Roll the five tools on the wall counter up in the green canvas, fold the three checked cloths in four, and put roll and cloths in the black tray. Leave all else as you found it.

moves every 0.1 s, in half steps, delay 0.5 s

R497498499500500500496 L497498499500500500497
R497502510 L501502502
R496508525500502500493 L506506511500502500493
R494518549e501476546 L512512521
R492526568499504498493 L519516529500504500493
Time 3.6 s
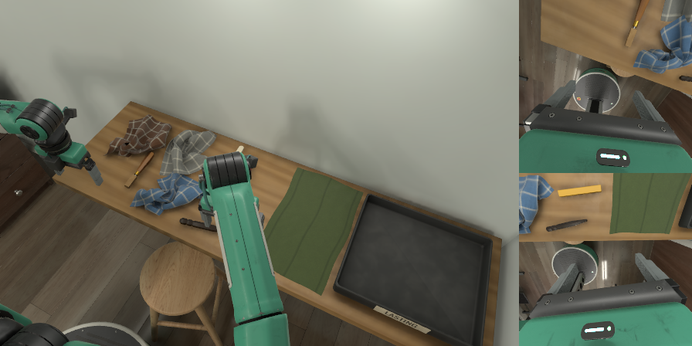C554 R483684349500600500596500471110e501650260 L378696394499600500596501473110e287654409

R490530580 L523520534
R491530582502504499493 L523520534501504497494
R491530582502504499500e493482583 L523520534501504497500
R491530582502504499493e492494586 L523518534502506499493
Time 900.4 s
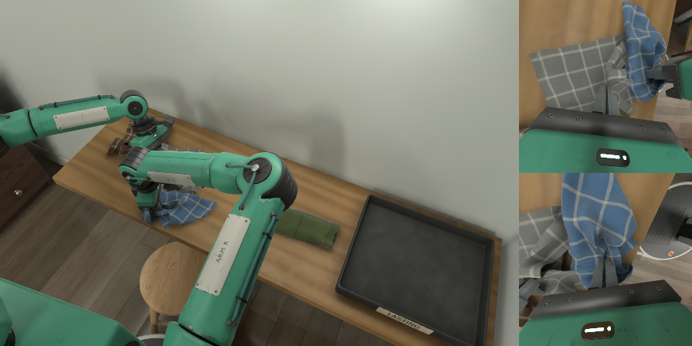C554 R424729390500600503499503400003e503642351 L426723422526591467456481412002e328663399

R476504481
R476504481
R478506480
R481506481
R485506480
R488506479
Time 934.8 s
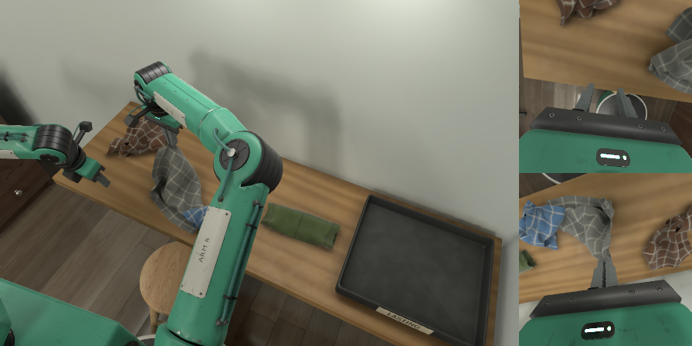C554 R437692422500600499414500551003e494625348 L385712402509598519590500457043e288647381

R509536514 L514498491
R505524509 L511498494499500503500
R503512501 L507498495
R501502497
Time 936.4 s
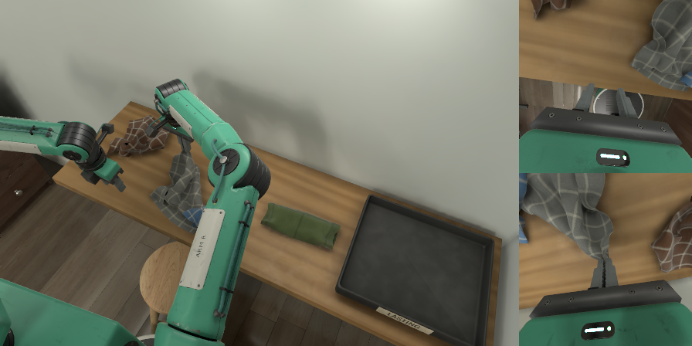C554 R441713433500600500414500552003e490640355 L398712398505599510589500455043e303644389

L544524504494504502500
L539524503494504502500
L531522504496504501500
L522518501498504501500
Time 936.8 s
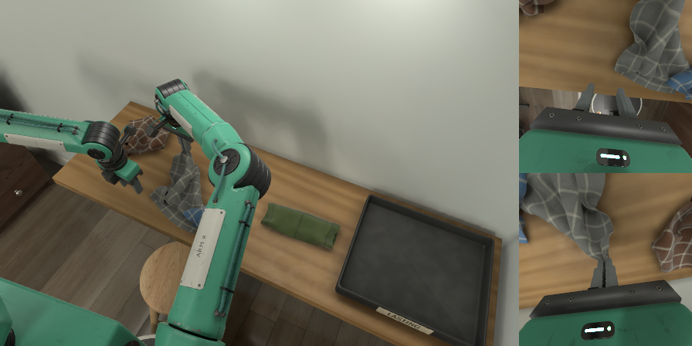C554 R441713433500600500414500552003e490640355 L410715398503600505587500451043e319644395

L515512501
L508506499
L504500499501500502500
hold
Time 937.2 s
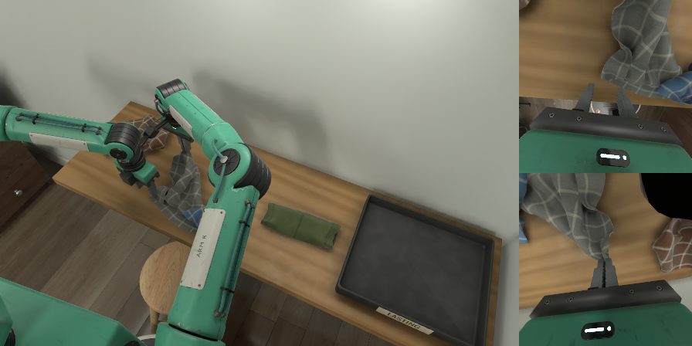C554 R441713433500600500414500552003e490640355 L418719399501600501586500449043e326646397

L501498497500500500500
hold
L499504498
L501510497500500500497
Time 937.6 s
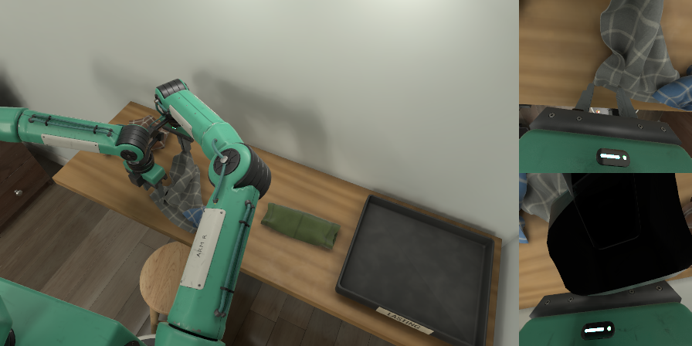C554 R441713433500600500414500552003e490640355 L421722400500600500585500447043e330648398

L503516497
L503522497
L503526497e511508502
Re490500501 L505524496e510510505
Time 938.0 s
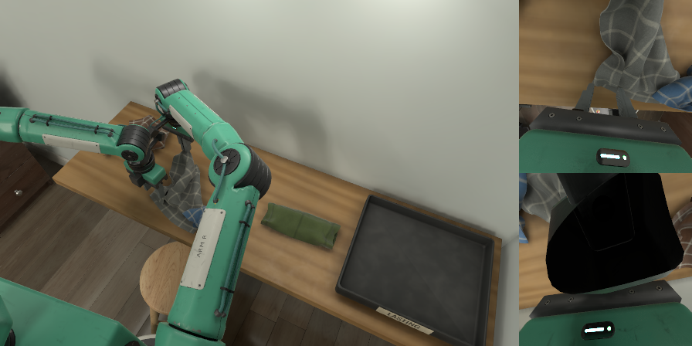C554 R441713433500600500414500552003e490640355 L422722400500600500585500447043e330648398

L505520496e511510502
L503518497500500500497e505512502
L501514497e505512502
L501510497
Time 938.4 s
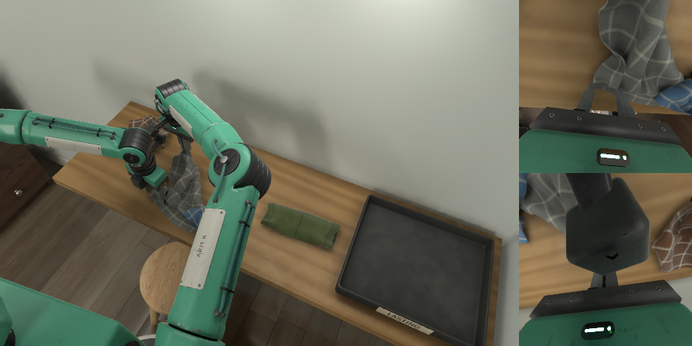C554 R441713433500600500414500552003e490640355 L422727400500600500585500447040e331651398

hold
hold
hold
hold
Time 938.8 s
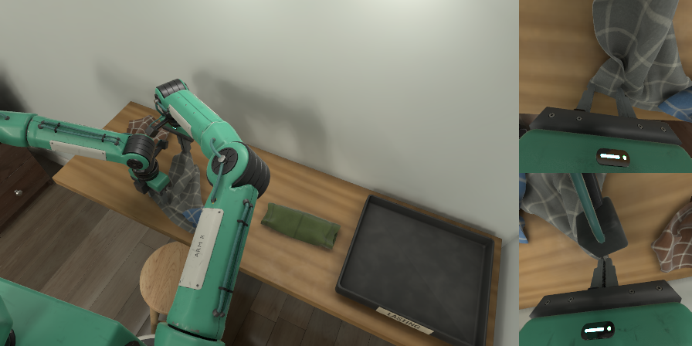C554 R441713433500600500414500552003e489639355 L423731400500600500585500447037e333652399

hold
L500502500500500500495
L498502501500500500490
L496502501
L494502500501500502493
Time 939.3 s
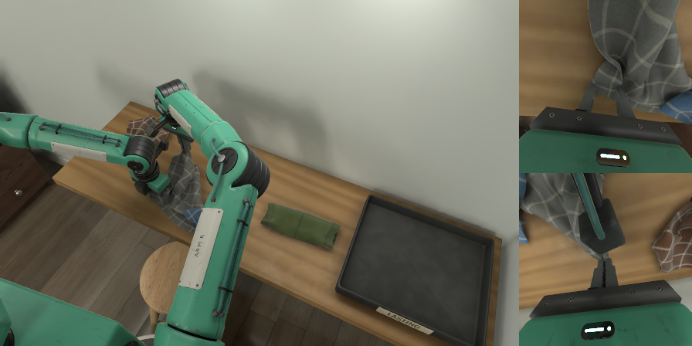C554 R441713433500600500414500552003e489639355 L423732400500600500585500447037e333653399

L492502501
L492502501500500500495
L494502502
L494502502501500502492
L494502502501500502492
